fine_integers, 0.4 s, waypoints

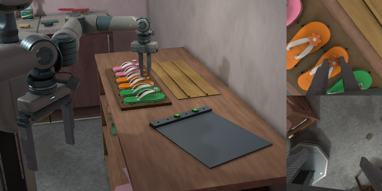R 473 -293 249, 0 0 -100, 0 -100 0, 128. L 154 744 77, 0 0 -100, 98 20 0, 26. Base. Camera 1112 -925 753, -47 80 -38, 87 49 -3
47307,-29322,24935,-31393,2,28,12800,15432,74368,7732,-19900,-24281,-52,2574,0,0,0

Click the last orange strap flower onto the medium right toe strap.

47379,-29058,25004,-31408,2,21,12800,15430,74375,7606,-19930,-24315,-20,3674,40,-16,-1
